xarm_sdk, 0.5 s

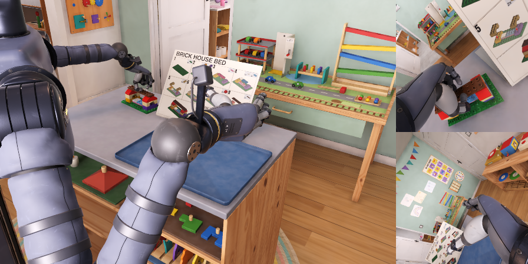R 443 -242 1174, 40 92 3, 90 -39 -19, 96, tips 15 -12 123, 21 106 124, 4 106 125, -13 107 122, -28 104 102. L 482 632 862, 1 -4 -100, -91 -41 1, 12, tips 17 -27 106, 18 -65 108, 6 -43 73, -10 -40 66, -21 -39 60. Base. Camera 123 -782 1421, 36 80 -47, 92 -40 2
right.set_servo_cartesian([442.6, -242.0, 1174.3, -81.9, -78.9, -31.5])
right.set_gripper_position(850)
right.move_thumb(15.0, -12.0, 123.1)
right.move_index(21.1, 105.6, 124.2)
right.move_middle(4.0, 106.3, 125.3)
right.move_ring(-12.5, 106.7, 121.6)
right.move_little(-28.1, 104.4, 102.2)
left.set_servo_cartesian([482.2, 632.4, 862.3, 179.4, -2.3, -65.9])
left.set_gripper_position(108)
left.move_thumb(17.3, -26.9, 106.5)
left.move_index(17.8, -64.6, 107.8)
left.move_middle(6.0, -43.5, 73.5)
left.move_ring(-9.8, -40.0, 65.9)
left.move_little(-21.2, -39.2, 59.5)
base.move(0.0, 0.0, 0.0)

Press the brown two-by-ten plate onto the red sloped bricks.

right.set_servo_cartesian([442.9, -242.4, 1174.1, -81.8, -78.9, -31.6])
left.set_servo_cartesian([493.6, 607.2, 856.0, 179.4, -2.4, -65.9])
left.set_gripper_position(51)
left.move_thumb(17.3, -32.3, 106.7)
left.move_index(17.7, -62.1, 107.7)
left.move_middle(6.2, -43.5, 73.6)
left.move_ring(-9.9, -40.1, 66.1)
left.move_little(-21.3, -38.4, 59.1)
base.move(0.1, 0.1, 0.0)
